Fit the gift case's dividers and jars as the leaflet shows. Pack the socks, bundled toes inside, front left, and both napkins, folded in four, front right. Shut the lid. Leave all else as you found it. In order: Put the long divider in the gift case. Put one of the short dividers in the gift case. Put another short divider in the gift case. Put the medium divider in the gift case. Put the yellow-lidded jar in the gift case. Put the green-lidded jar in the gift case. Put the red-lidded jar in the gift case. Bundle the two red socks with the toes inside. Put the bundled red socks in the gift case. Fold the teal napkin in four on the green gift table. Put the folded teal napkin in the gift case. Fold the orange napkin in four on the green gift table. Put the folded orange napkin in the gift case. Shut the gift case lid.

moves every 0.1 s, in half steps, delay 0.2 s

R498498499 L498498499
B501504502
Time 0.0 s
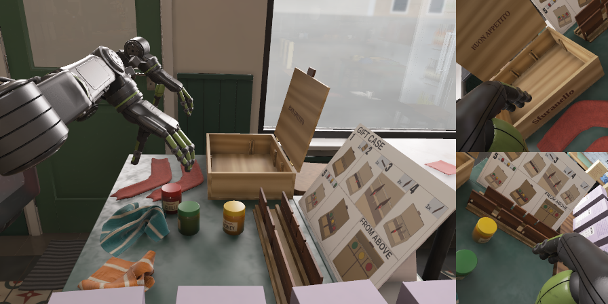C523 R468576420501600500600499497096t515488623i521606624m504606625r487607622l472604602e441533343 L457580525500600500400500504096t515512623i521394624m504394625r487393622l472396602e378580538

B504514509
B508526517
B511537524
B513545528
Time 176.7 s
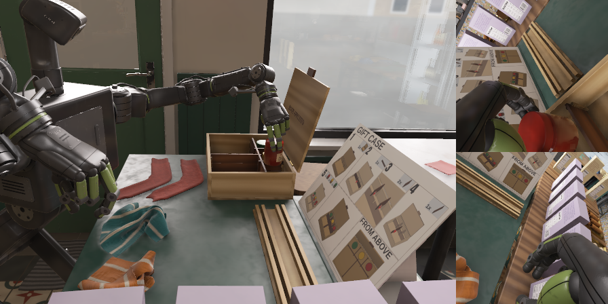C523 R448574368500600500600500496029t515525624i524569625m506569625r490540566l478539559e373559322 L542596501525597502493499600049t516487624i524422626m506423626r490458556l478459551e472571563

Lt500473495i499513498m499514496r500499500
hold
hold
hold
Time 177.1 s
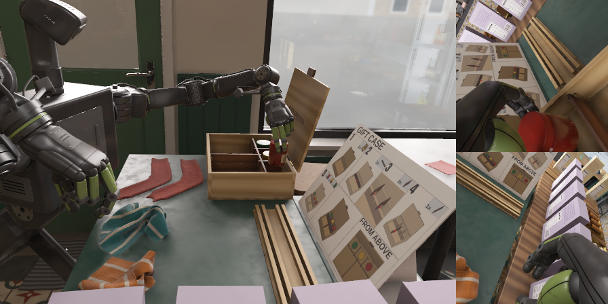C523 R448574368500600500600500496029t515525624i524569625m506569625r490540566l478539559e373559322 L545597502526597502493499600049t515487624i524422626m506423626r490457556l478459551e473572561

hold
L497496498
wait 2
L497496501
hold
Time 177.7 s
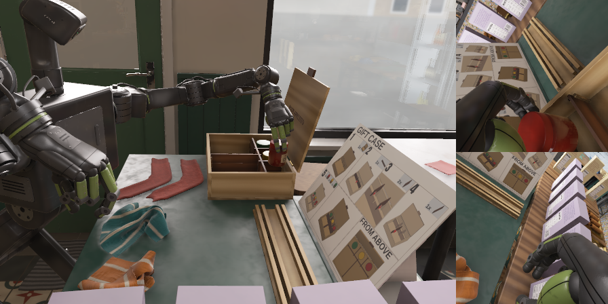C523 R448574368500600500600500496029t515525624i524569625m506569625r490540566l478539559e373559322 L545597502526597503493499600049t515487624i524422626m506423626r490457556l478459551e473572561

hold
L498500499
L498504499
L498512499
L497518501
L497522501
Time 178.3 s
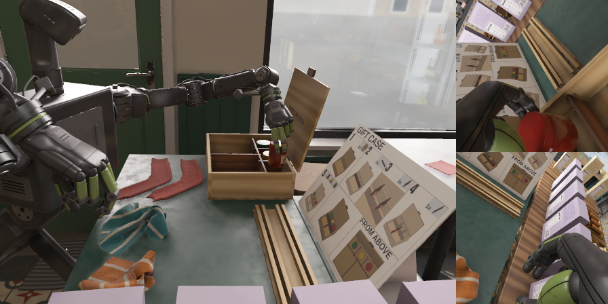C523 R448574368500600500600500496029t515525624i524569625m506569625r490540566l478539559e373559322 L545598502526597502493499600049t515487624i524423626m506423626r490457556l478459551e473572561

L498524499
L498526499
L498524499
L498526499
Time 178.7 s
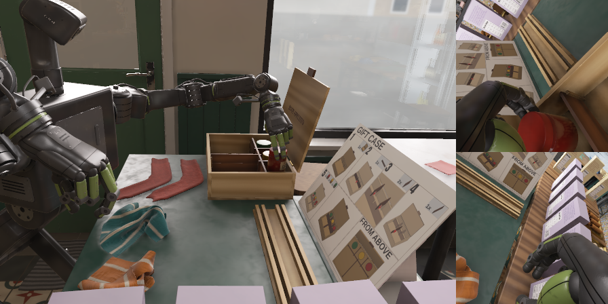C523 R448574368500600500600500496029t515525624i524569625m506569625r490540566l478539559e373559322 L545604502526597502493499600049t515487624i524422626m506423626r490457556l478459551e472574562

L497524501
L497522501
L498520499
L498514499
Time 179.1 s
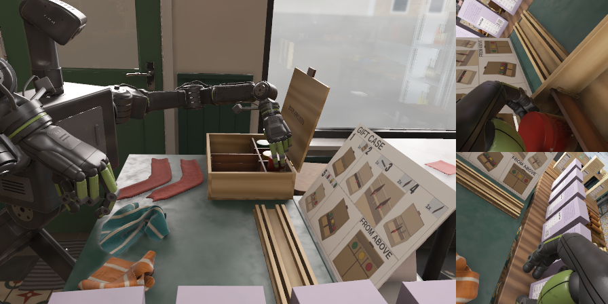C523 R448574368500600500600500496029t515525624i524569625m506569625r490540566l478539559e373559322 L545610502526597502493499600049t515487624i524423626m506423626r490457556l478459551e471576563

L498506499
L498500499
hold
hold
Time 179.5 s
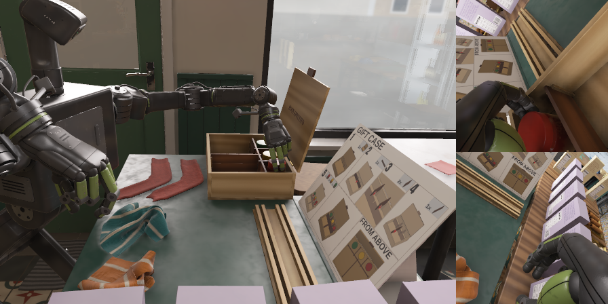C523 R448574368500600500600500496029t515525624i524569625m506569625r490540566l478539559e373559322 L545614502526597502493499600049t515487624i524423626m506423626r490457556l478459551e471577563

hold
L499500502
L499504502
L497506501
L498506499
L498506499
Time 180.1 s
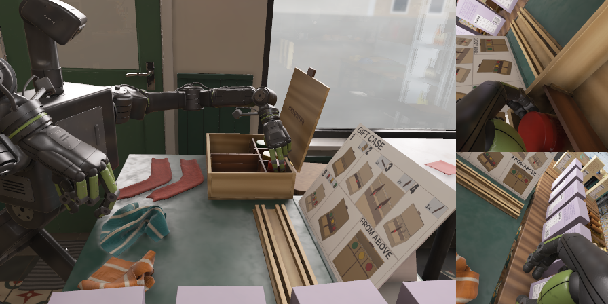C523 R448574368500600500600500496029t515525624i524569625m506569625r490540566l478539559e373559322 L545615502526597502493499600049t515487624i524423626m506423626r490457556l478459551e471577563

L498506499
L497508501
L497508501
L498506499
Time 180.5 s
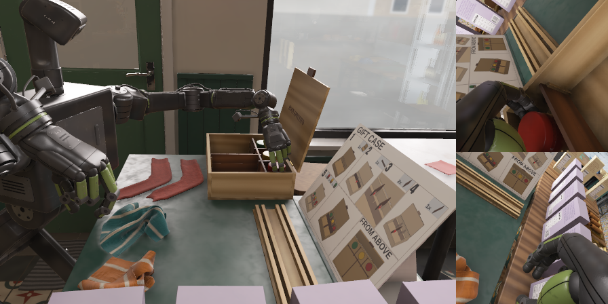C523 R448574368500600500600500496029t515525624i524569625m506569625r490540566l478539559e373559322 L545617502526597502493499600049t515487624i524423626m506423626r490457556l478459551e471578563

L498506499
L500506500
L498496499
Lt503473495
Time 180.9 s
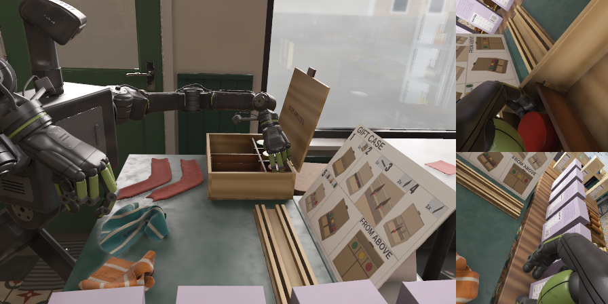C523 R448574368500600500600500496029t515525624i524569625m506569625r490540566l478539559e373559322 L545619502526597502493500600049t515487624i524423626m506423625r490457556l478459551e470578563

L500498500
hold
hold
hold
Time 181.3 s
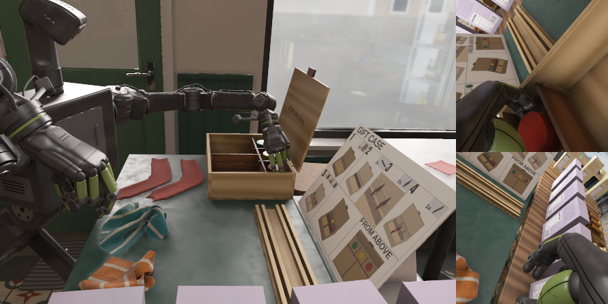C523 R448574368500600500600500496029t515525624i524569625m506569625r490540566l478539559e373559322 L545619501526597502493499600049t516487625i524423626m506423625r490457556l478459551e471578563

Lt501476496i498511498m501511497
Lt500490499i499505499m500505499
Lt500501500i500499500m500499500
Lt500503500i500497500m499497500
Lt500504500i500496500m500496500
Lt500506500i500492500m500492500r500501502l500500502
Lt500504500i500494500m501491500r500502506l500501503
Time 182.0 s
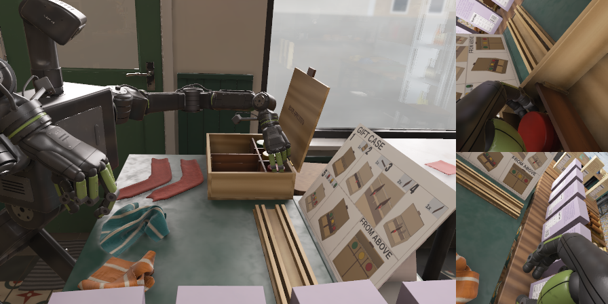C523 R448574368500600500600500496029t515525624i524569625m506569625r490540566l478539559e373559322 L545619502526597502493499600053t516489625i524420626m506421626r490457556l478459551e471578563

Lt500501500i500497500r500501505l501502506
L499498497t499499500m501493500
Lm501493499r500500502l500500503
L498498496500500500500r500500502l500500502
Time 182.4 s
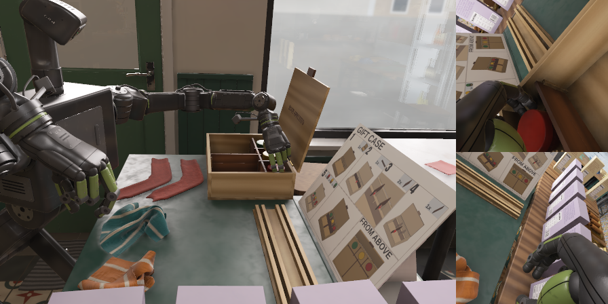C523 R448574369500600500600500496029t515525624i524569625m506569625r490540566l478539559e373559322 L545619502526597502493499600063t516493625i524413626m506416626r490459561l478460555e470578563

Lr500500502
Lm500493500r500500502
Ll501500501
L497492493r500501501
L497484493r500501501
L497472493r500501501
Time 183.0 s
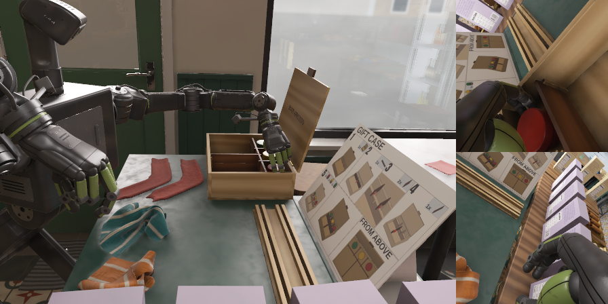C523 R448574369500600500600500496029t515525624i524569625m506569625r490540566l478539559e373559322 L545619503526597503492499600062t515491625i524414626m506415625r490459565l479461559e470578563

L494462494
L489456498
L484452502m500502500
L480456506m500505501
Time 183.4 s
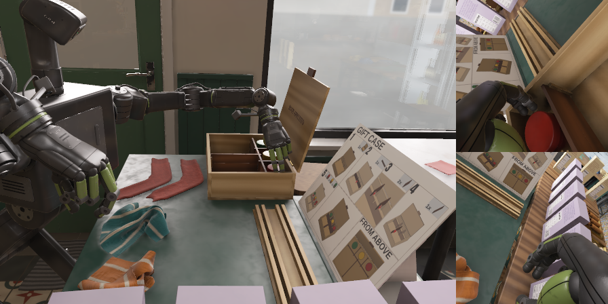C523 R448574368500600500600500496029t515525624i524569625m506569625r490540566l478539559e373559322 L544614502526597502493500600066t515492625i524414626m506410625r490460566l479461559e471577563

L477464509m500505500
L480474509m500503500
L485482505
L493488503
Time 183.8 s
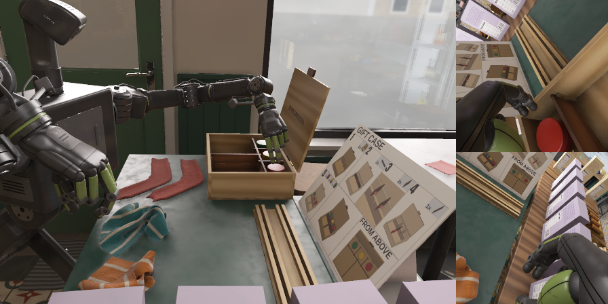C523 R448574368500600500600500496029t515525624i524569625m506569625r490540566l478539559e373559322 L541605503526597503493499600064t515492625i524414626m506413625r490460566l479461559e469575565

hold
hold
L498500499
hold
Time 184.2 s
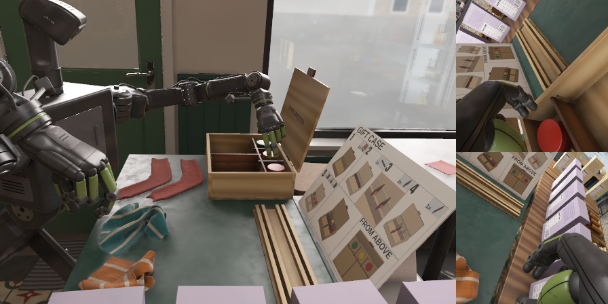C523 R448574368500600500600500496029t515525624i524569625m506569625r490540566l478539559e373559322 L539603504526597503493499600063t515492625i524414626m506414625r490460566l479461559e468574566

B493500507
B480500520
B465500535
B454500545
B449500549
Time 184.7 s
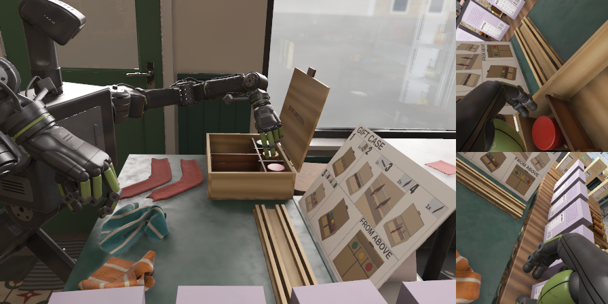C523 R449575370499600500600501499029t515525624i524569625m506569625r490540566l478539559e373559323 L535604508525597504490499600063t515492625i524414626m506414625r490460566l479461559e461574569

B452500546
B461500537
B476500524
B491501510
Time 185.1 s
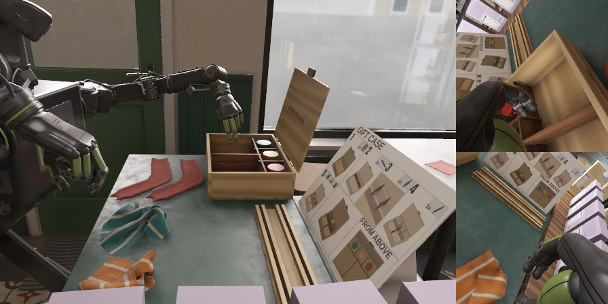C523 R437573386501600500599499513029t515525624i524569625m506569625r490540566l478539559e371559327 L504602535526596507476500597063t515492625i524414626m506414625r490460566l479461559e424574584

B495508506
B487519512
B476530521
B468538527
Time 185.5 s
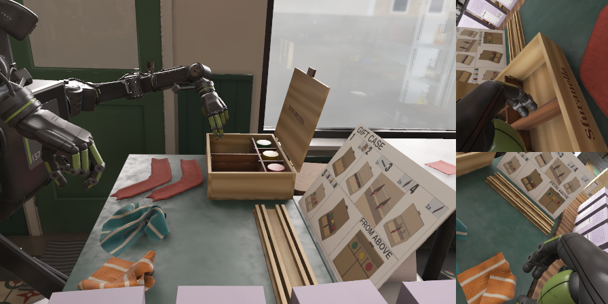C523 R434574390500600500599500517029t515525624i524569625m506569625r490540566l478539559e371559330 L494602541525597508472499596063t515492625i524414626m506414625r490460566l479461559e412574588

B463543531
B462544532
B465541530
L507500493500500500500 B470536526
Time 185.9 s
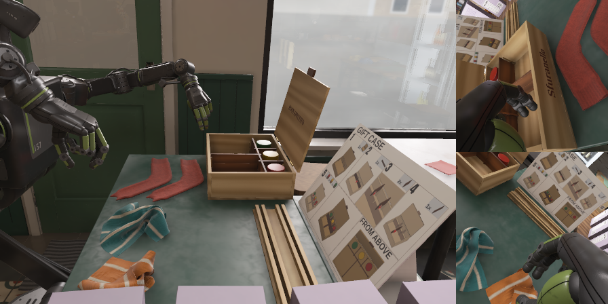C523 R428574414500600500597500525029t515525624i524569625m506569625r490540566l478539559e370559348 L475603570524597510464499593063t515492625i524414626m506414625r490460566l479461559e389574609

L504498493 B477528521
B486517513
B494507505
hold
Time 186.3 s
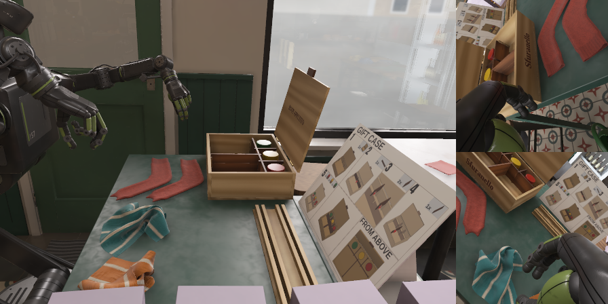C523 R420573437500600500594500533029t515525624i524569625m506569625r490540566l478539559e367559366 L454603596523597511456500590063t515492625i524414626m506414625r490460566l479461559e366574628

hold
hold
hold
hold
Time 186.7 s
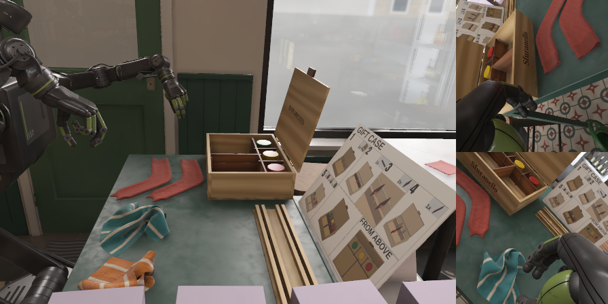C523 R420574438500600500594500533029t515525624i524569625m506569625r490540566l478539559e366559368 L453603597523597512456500590063t515492625i524414626m506414625r490460566l479461559e363574629

hold
hold
hold
R506504506500498500500t500492500i500508500m500508500 L501498491t500494500i500507500m500505500
